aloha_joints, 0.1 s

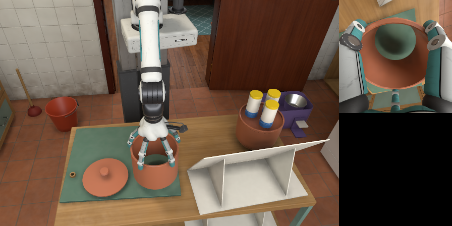R joints 11 45 91 0 44 70, 637 -109 170, 0 0 -100, 16 -99 0, 158, tips 0 -91 145, 85 -28 146, 52 71 147, -53 72 146, -86 -28 146. Torso joints 855. Base. Camera 1265 -246 922, -71 21 -67, 28 96 1
[0.191, 0.777, 1.595, 0.008, 0.767, 1.218, 1.00, 0.000, -0.091, 0.145, 0.085, -0.028, 0.146, 0.052, 0.071, 0.147, -0.053, 0.072, 0.146, -0.086, -0.028, 0.146, 0.855, 0.000, 0.000, 0.000]

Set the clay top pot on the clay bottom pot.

[0.191, 0.775, 1.594, 0.008, 0.770, 1.218, 0.94, 0.000, -0.051, 0.151, 0.023, -0.007, 0.147, 0.014, 0.018, 0.146, -0.015, 0.020, 0.147, -0.026, -0.009, 0.147, 0.855, 0.000, 0.000, 0.000]
